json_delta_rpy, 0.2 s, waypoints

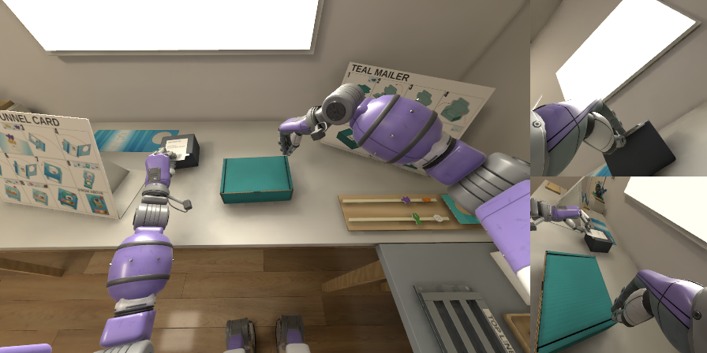R 545 -104 921, -4 4 -100, 71 70 0, 0, tips 15 43 124, 21 53 126, 4 50 125, -12 51 122. L 575 281 880, 83 9 -55, -55 -6 -83, 0, tips 15 -41 123, 21 -54 125, 4 -55 124, -13 -53 122. Base. Camera 150 -5 1329, 59 -4 -80, -7 -100 0

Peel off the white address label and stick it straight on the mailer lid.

{"right": {"position": {"x": 0.4, "y": 0.1, "z": 0.1}, "rotation": {"roll": 0.3, "pitch": 0.1, "yaw": 0.0}, "thumb": {"thumb_x": 0.1, "thumb_y": 4.4, "thumb_z": -1.4}, "index": {"index_x": -0.3, "index_y": -2.6, "index_z": -0.8}, "middle": {"middle_x": 0.1, "middle_y": -1.4, "middle_z": -0.7}, "ring": {"ring_x": 0.0, "ring_y": -0.1, "ring_z": 0.0}}, "left": {"position": {"x": -4.0, "y": 0.3, "z": 0.0}, "rotation": {"roll": 0.1, "pitch": 1.0, "yaw": -0.4}, "thumb": {"thumb_x": 2.0, "thumb_y": -17.0, "thumb_z": -7.0}, "index": {"index_x": -1.0, "index_y": 14.0, "index_z": -6.0}, "middle": {"middle_x": 0.0, "middle_y": 6.0, "middle_z": -3.0}, "ring": {"ring_x": 0.5, "ring_y": 3.5, "ring_z": -1.4}}, "base": {"forward": 0.0, "left": -0.2, "turn_left": 0.0}}
